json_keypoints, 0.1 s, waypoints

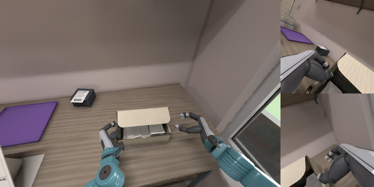R 460 -212 147, 58 72 -37, 79 -61 4, 50, tips 15 15 124, 21 79 125, 4 80 126. L 486 75 113, 84 -46 -27, -48 -87 -1, 2, tips 15 -40 124, 21 -57 127, 5 -57 126. Base. Head -4 40. Camera 149 -6 583, 76 -6 -64, -7 -100 0
{"right": {"points": [390.2, -299.2, 192.0, 432.4, -190.9, 145.9, 487.6, -233.9, 148.6], "thumb": [15.1, 14.6, 124.2], "index": [20.9, 79.5, 125.5], "middle": [4.5, 79.7, 125.7]}, "left": {"points": [384.9, 130.7, 145.9, 480.8, 65.3, 113.4, 491.5, 84.6, 113.6], "thumb": [15.5, -40.1, 123.8], "index": [21.4, -57.5, 127.1], "middle": [4.6, -56.8, 126.5]}, "base": [0.0, 0.0, 0.000], "head": [-0.075, 0.697]}

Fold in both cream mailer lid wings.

{"right": {"points": [420.2, -304.3, 238.2, 437.0, -195.4, 178.9, 500.6, -225.7, 183.5], "thumb": [15.0, 13.8, 124.9]}, "left": {"points": [386.7, 130.5, 143.8, 481.4, 64.2, 110.4, 491.5, 81.5, 110.4], "thumb": [16.7, -60.8, 115.1], "index": [19.7, -39.1, 120.2], "middle": [4.9, -47.8, 122.4]}, "base": [-0.1, -0.1, 0.000], "head": [-0.088, 0.697]}
